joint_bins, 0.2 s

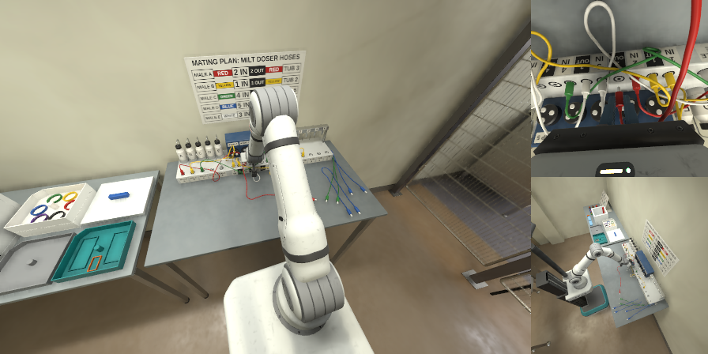R joints 0 42 107 12 -16 -8, 738 -15 102, 72 -6 -69, 8 100 0, 13. Torso joints 566. Base. Head -17 47. Camera 0 127 747, 65 -20 -73, -29 -96 0

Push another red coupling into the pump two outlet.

128 129 128 127 127 129 0 128 128 128 128 128 128
